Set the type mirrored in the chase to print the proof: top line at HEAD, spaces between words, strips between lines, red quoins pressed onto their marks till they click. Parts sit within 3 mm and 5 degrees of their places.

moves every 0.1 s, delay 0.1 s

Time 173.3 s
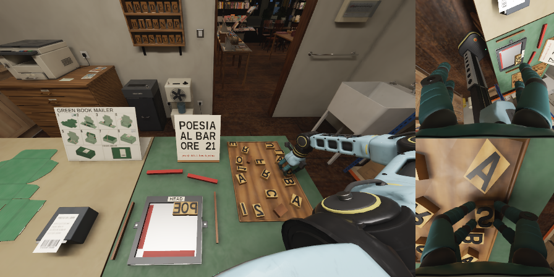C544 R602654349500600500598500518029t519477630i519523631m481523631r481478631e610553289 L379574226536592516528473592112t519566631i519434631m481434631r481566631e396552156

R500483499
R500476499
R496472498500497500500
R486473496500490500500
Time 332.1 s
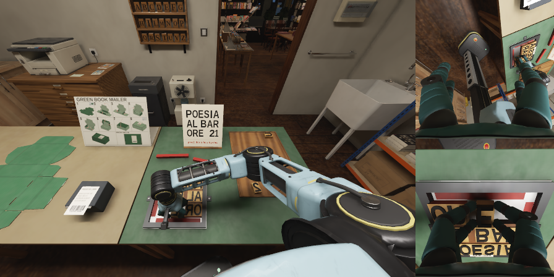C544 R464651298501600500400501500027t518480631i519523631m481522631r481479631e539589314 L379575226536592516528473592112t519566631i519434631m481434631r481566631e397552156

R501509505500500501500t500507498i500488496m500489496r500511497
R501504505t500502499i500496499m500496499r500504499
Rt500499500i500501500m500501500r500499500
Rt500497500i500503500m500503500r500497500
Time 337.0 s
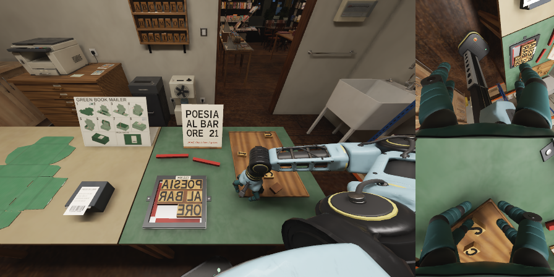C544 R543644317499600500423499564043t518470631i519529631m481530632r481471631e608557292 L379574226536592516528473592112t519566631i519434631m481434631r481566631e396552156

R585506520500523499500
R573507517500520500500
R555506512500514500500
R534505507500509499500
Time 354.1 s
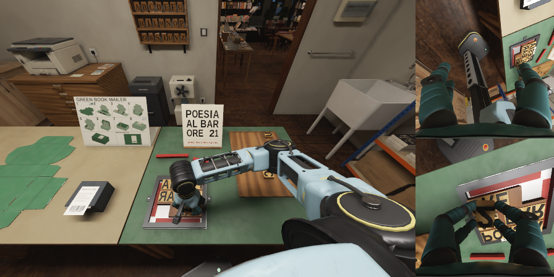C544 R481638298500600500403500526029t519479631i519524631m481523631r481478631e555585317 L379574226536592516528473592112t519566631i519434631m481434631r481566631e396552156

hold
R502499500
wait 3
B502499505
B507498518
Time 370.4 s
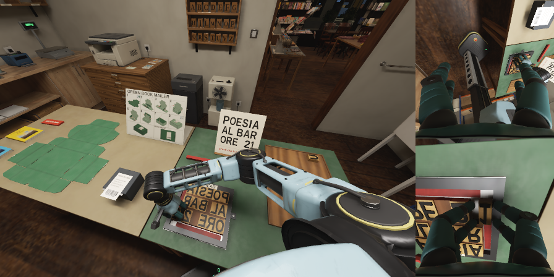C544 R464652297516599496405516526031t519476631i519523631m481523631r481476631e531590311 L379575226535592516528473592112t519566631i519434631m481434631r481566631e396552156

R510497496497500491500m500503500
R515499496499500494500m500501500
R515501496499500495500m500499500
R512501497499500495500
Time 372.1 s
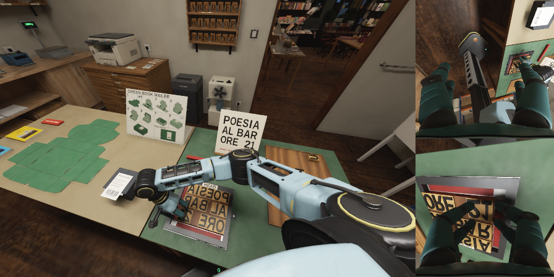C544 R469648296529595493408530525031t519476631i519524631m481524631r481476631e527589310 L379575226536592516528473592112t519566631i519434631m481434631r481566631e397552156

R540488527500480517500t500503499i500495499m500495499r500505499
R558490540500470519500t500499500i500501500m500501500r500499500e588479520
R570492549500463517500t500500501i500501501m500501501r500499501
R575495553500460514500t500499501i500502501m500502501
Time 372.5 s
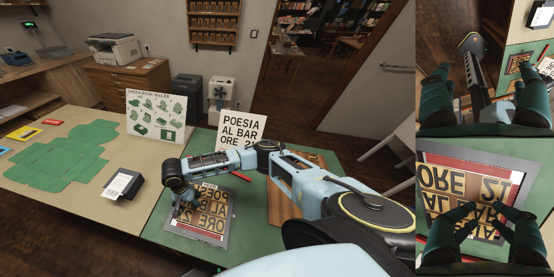C544 R481644306510599498401510502026t519478630i519521630m481521630r481479630e547585317 L379575226536592516528473592112t519566631i519434631m481434631r481566631e397552156

R576498554500459509500
R575499554500458504500
R574499554500458501500
R573499554500459499500
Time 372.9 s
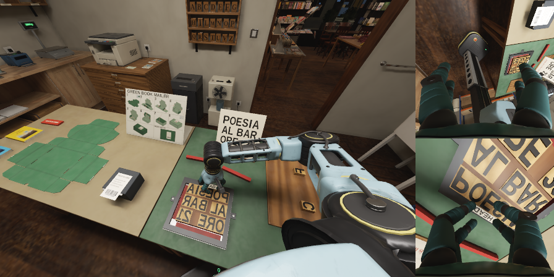C544 R505643324500600500410500456028t519478631i519522631m481522631r481478631e577575315 L379574226536592516528473592112t519566631i519434631m481434631r481566631e396552156

R571499553500460499500
R567500549501463499500
R553500538501470500500
R538500526501479500500
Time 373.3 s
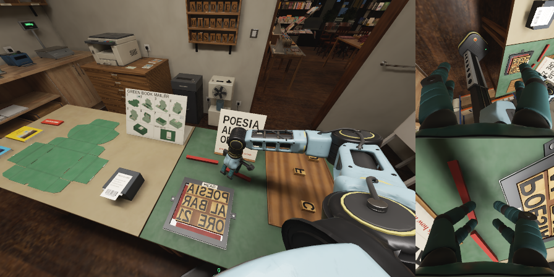C544 R528643341500600500438500422028t519478631i519522631m481522631r481478631e592567308 L379574226536592516528473592112t519566631i519434631m481434631r481566631e396552156

R521499514
R509499506500495499500
hold
hold
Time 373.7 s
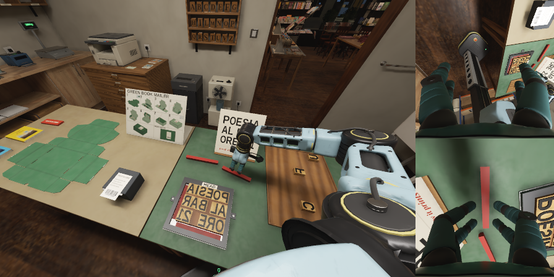C544 R535642346500600500450500414028t519478631i519522631m481522631r481478631e596564305 L379574226536592516528473592112t519566631i519434631m481434631r481566631e396552156

R501500499
R501500499
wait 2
R500500500
hold
R500500499
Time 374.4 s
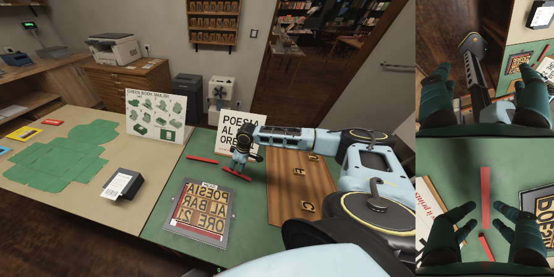C544 R535643346500600500450500414028t519478631i519522631m481522631r481478631e596564306 L379574226536592516528473592112t519566631i519434631m481434631r481566631e396552156

hold
hold
hold
R501510499
R500519498
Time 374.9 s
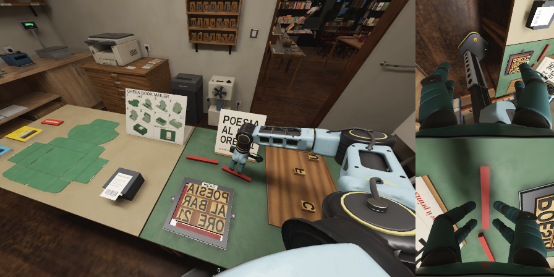C544 R535643346500600500450500414028t519478631i519522631m481522631r481478631e596565306 L379574226536592516528473592112t519566631i519434631m481434631r481566631e396552156

R500524498501499500500
R501522498e495504503
R501519499
R501516499t500506500i500494500m500494500r500506500
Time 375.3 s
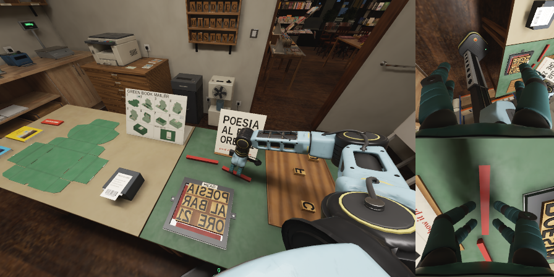C544 R535649346501600500450500413028t519478631i519522631m481522631r481478631e594567306 L379574226536592516528473592112t519566631i519434631m481434631r481566631e396552156

R501513499
R501509499t500506500i500494500m500494500r500506500
R500505499t500506500i500494500m500494500r500506500
Rt500506500i500494500m500494500r500506500
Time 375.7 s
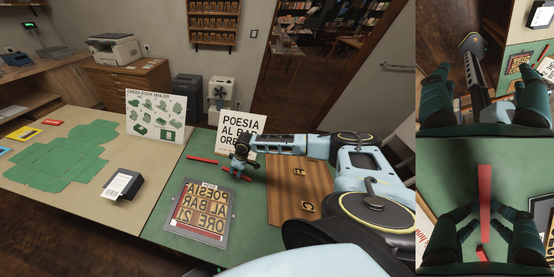C544 R535655346501600500451500413018t519483631i519517631m481517631r481483631e593568307 L379574226536592516528473592112t519566631i519434631m481434631r481566631e396552156

Rt500501499i500498499m500498499r500502499
Rt500504498i500493497m500493497r500507497
Rt500508496i500487494m500488494r500512494
Rt500511495i500484493m500484493r500516493
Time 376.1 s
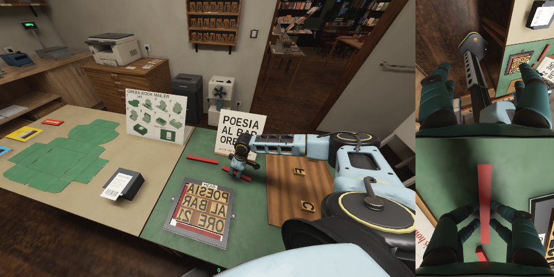C544 R535655346500600500451501413015t519485631i519516631m481516631r481485631e593568307 L379575226536592516528473592112t519566631i519434631m481434631r481566631e396552156

R501497500t500510496i500485494m500485494r500515494
R501491499
R501483499
R501475499
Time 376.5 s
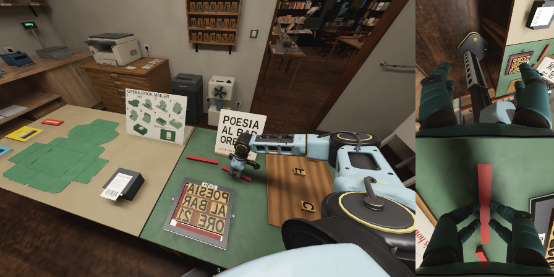C544 R535654346500600500451501413013t519486631i519515631m481515631r481486631e593568307 L379574226536592516528473592112t519566631i519434631m481434631r481566631e396552156

R497475497500503500500
R489479494500507500500
R472485486499516500500
R452489476499526500500
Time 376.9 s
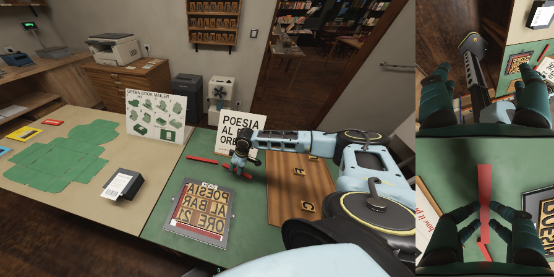C544 R534647345500600501448501415013t519486631i519515631m481515631r481486631e595566306 L379574226536592516528473592112t519566631i519434631m481434631r481566631e396552156

R436492468500535500500
R427495464500539500500e456519524
R425497462500541501500
R425499462500541501500
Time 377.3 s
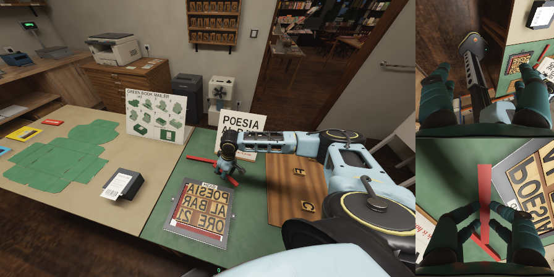C544 R516644336501600500422501437013t519486631i519515631m481515631r481486631e585570312 L379574226536592516528473592112t519566631i519434631m481434631r481566631e396552156

R426499462500542501500
R426500462500542501500
R427501463500541501500
R429501464500539501500e432519500
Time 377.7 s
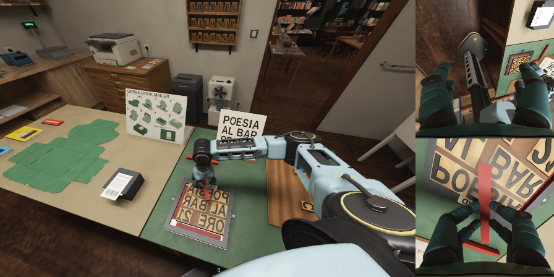C544 R491644324501600500402501480013t519486631i519515631m481515631r481486631e566578318 L379574226536592516528473592112t519566631i519434631m481434631r481566631e396552156

R440501469500534501500
R456501477501526501500
R473501486501516501500
R488500493
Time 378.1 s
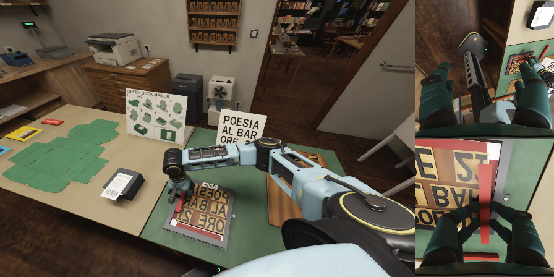C544 R470644314501600500402501520013t519486631i519515631m481515631r481486631e546584317 L379574226536592516528473592112t519566631i519434631m481434631r481566631e397552156

R497500497500503501500
hold
hold
hold
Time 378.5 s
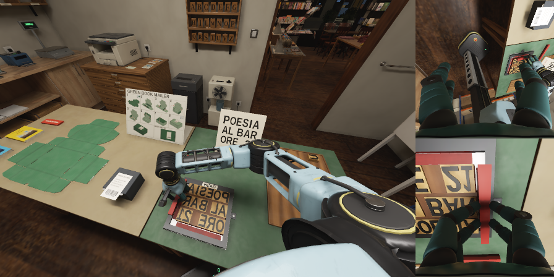C544 R466644312500600500404500527013t519486631i519515631m481515631r481486631e542585317 L379574226536592516528473592112t519566631i519434631m481434631r481566631e396552156

R501499500
hold
R502499501
R502499501
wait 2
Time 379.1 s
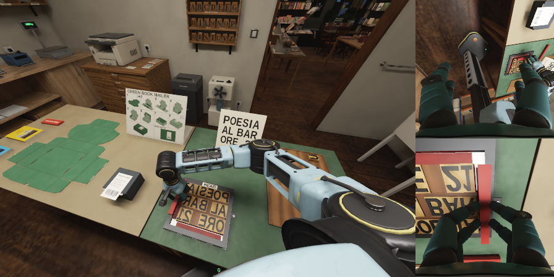C544 R466644312500600500404500527013t519486631i519515631m481515631r481486631e543585317 L379574226536592516528473592112t519566631i519434631m481434631r481566631e396552156

hold
R501507499500499500500
R501513499
R502516499
R502512499
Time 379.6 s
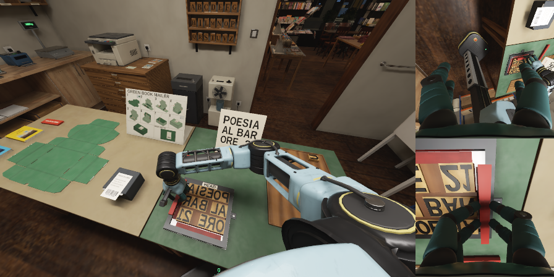C544 R466646312500600500403500526013t519486631i519515631m481515631r481486631e542585316 L379574226536592516528473592112t519566631i519434631m481434631r481566631e396552156

R505507499
R507503498
R508501498
R507500498
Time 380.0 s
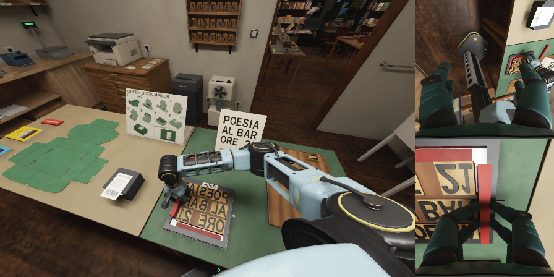C544 R467650312500600500403500526013t519486631i519515631m481515631r481486631e543586316 L379574226536592516528473592112t519566631i519434631m481434631r481566631e397552156

R504501499
R502502499t500507498i500488496m500489496r500511496
Rt500502500i500496499m500496499r500504499
Rt500499500i500501500m500501500r500499500
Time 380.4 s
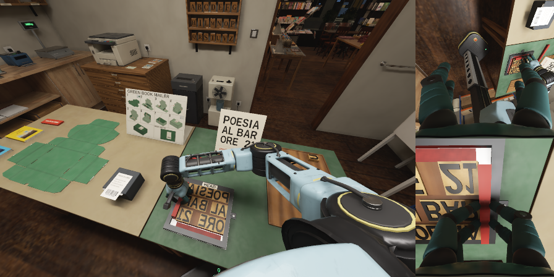C544 R468650312500600500403500526013t519486631i519515631m481515631r481486631e544587316 L379574226536592516528473592112t519566631i519434631m481434631r481566631e396552156

R501500500t500497500i500503500m500503500r500497500
hold
hold
R501498500
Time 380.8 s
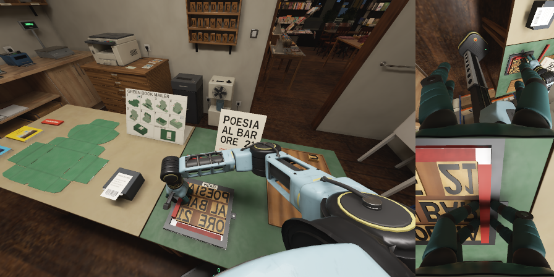C544 R468650312500600500403500526018t519483631i519517631m481517631r481483631e544587316 L379574226536592516528473592112t519566631i519434631m481434631r481566631e396552156

R500493500r500499500
R498489500t500499500
R492490502
R486496504
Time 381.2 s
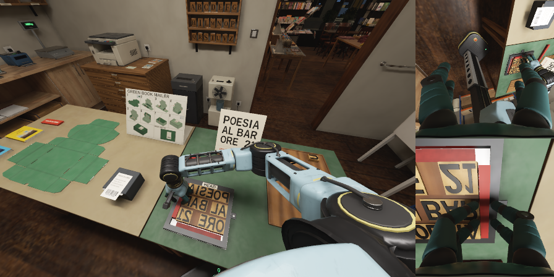C544 R468649312500600500403500526020t519482631i519518631m481518631r481482631e544586316 L379574226536592516528473592112t519566631i519434631m481434631r481566631e396552156

R487503504
R492508502
R498509500m500501500
R501507499
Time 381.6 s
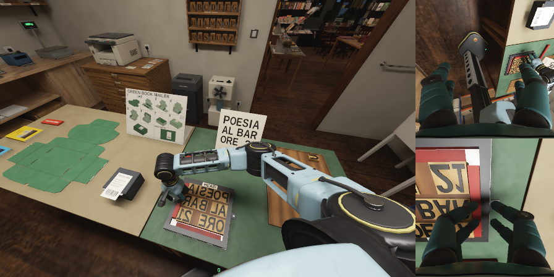C544 R464649313501600500403501526020t519482631i519518631m481518631r481482631e540586315 L379574226536592516528473592112t519566631i519434631m481434631r481566631e397552156

hold
hold
hold
Rr500499500
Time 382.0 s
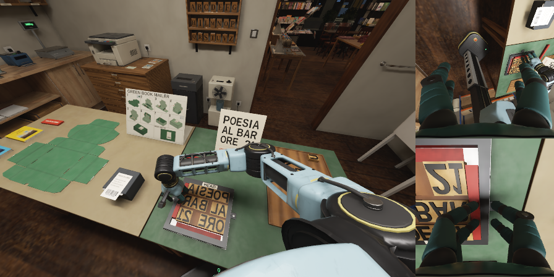C544 R463650313500600500403500526020t519482631i519518631m481519631r481482631e539587315 L379574226536592516528473592112t519566631i519434631m481434631r481566631e396552156

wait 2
R502504500
R502507500
R502509500
R501512500r500498501
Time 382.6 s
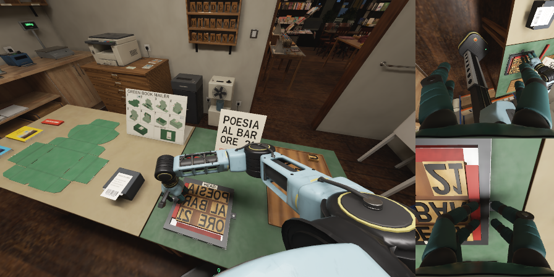C544 R463651314500600500403500526019t519482630i519518631m481519631r481483630e539587315 L379574226536592516528473592112t519566631i519434631m481434631r481566631e396552157

R501512500t500498501
R501513500r500497502
Rt500498502
Rt500497502
Rr500496503
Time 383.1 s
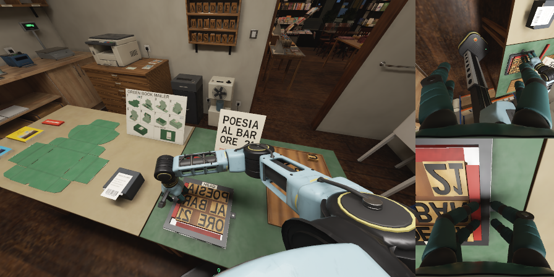C544 R463651314501600500403501526019t518483630i519518631m481519631r481483630e538587316 L379575226536592516528473592112t519566631i519434631m481434631r481566631e396552157

Rt500496503r500495503
hold
Rt500496503r500495503
R501508500r500494503
R501499500t500495503
R501490500
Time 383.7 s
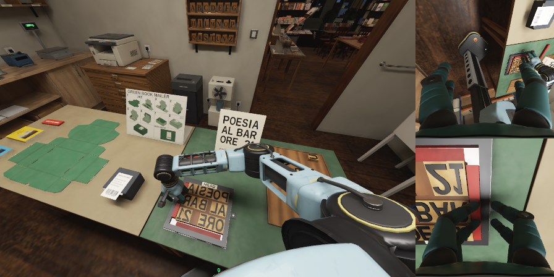C544 R463651314501600500403502526019t518483631i519518631m481519631r481483631e538587316 L379574226536592516528473592112t519566631i519434631m481434631r481566631e396552157

R501481500
R504476504501496501500t500494500i500504500m500503500r500495500
R508480511501490501500t500498498r500499499
R515488527500477501500t500500498r500500498
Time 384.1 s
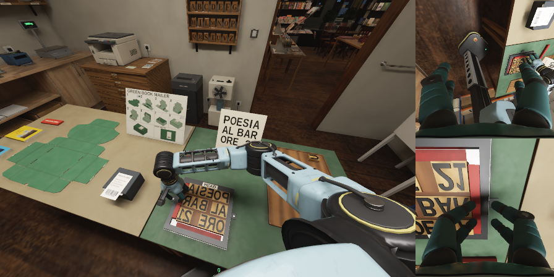C544 R464645314500600500403500524027t518476633i519520631m481520631r481477633e540586316 L379574226536592516528473592112t519566631i519434631m481434631r481566631e396552156

R524493546500462500500e520480512
R531496563500449500500r500501499
R536497572500442500500t500501500
R537498574500439500500
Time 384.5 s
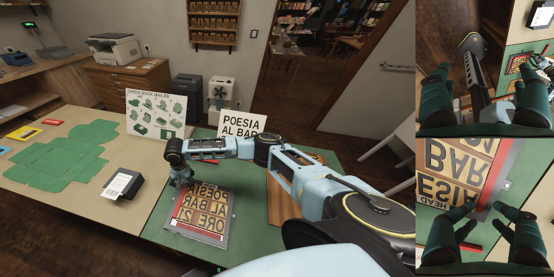C544 R471643329500600500402500481028t518477631i519522631m481522631r481478631e546580319 L379574226536592516528473592112t519566631i519434631m481434631r481566631e396552156

R537498574500439500500
R536499572501440500500
R535499570501442500500
R531499560501450500500
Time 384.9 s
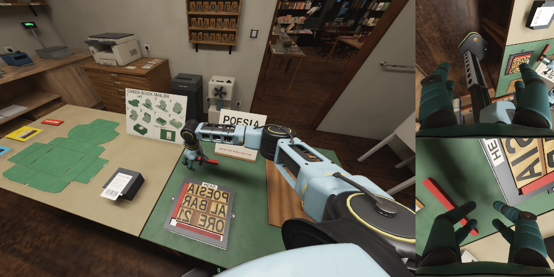C544 R483643354500600499437499423028t518478631i519522631m481522631r481478631e551574321 L379574226536592516528473592112t519566631i519434631m481434631r481566631e396552156

R524500545501462500500
R515500527501476500500
hold
R503499504501495500500
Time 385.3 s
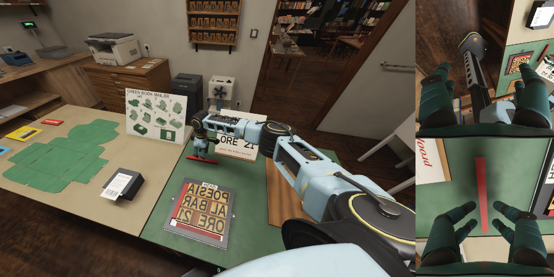C544 R490643368500600499474499403028t518478631i519522631m481522631r481478631e550572322 L379574226536592516528473592112t519566631i519434631m481434631r481566631e396552156

hold
hold
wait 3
R501500498
R501501498
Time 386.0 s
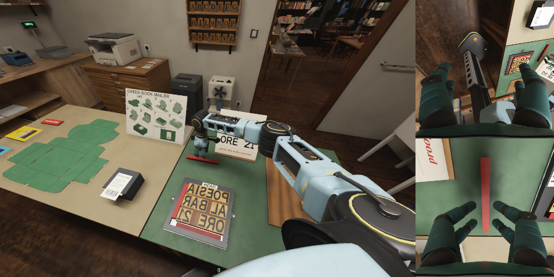C544 R491643369500600500476500403028t518478631i519522631m481522631r481478631e550572322 L379574226536592516528473592112t519566631i519434631m481434631r481566631e396552156

hold
hold
hold
R501509499
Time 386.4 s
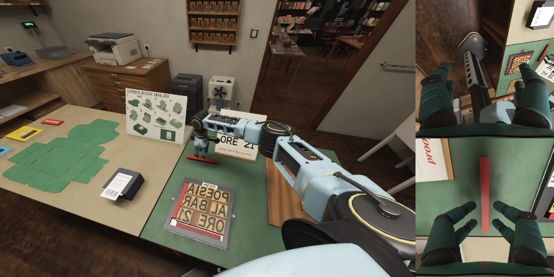C544 R491643368500600500476500403028t518478631i519522631m481522631r481478631e550572322 L379574226536592516528473592112t519566631i519434631m481434631r481566631e396552156

R502517498
R502522498
R501521499
R501519499
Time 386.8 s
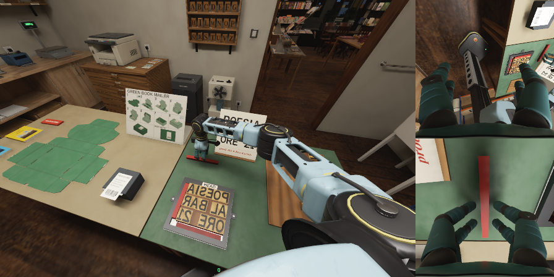C544 R491648368500600500476500403028t518478631i519522631m481522631r481478631e549574321 L379574226536592516528473592112t519566631i519434631m481434631r481566631e396552156

R501517500t500506500i500494500m500495500r500505500e492504498
R501513499
R501509499t500506500m500495500r500505500
R501505499t500506500i500494500m500495500r500505500
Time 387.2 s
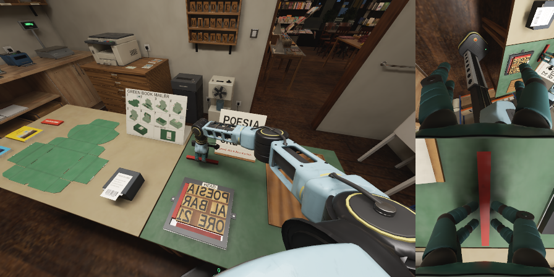C544 R491654368500600500476500403018t518483631i519518631m481518631r481482631e547576321 L379574226536592516528473592112t519566631i519434631m481434631r481566631e396552156

Rt500506500i500494500m500495500r500505500
Rt500501500i500499500m500499500r500505500
Rt500504498i500496498m500497499r500503499
Rt500508497i500490496m500491497r500508497
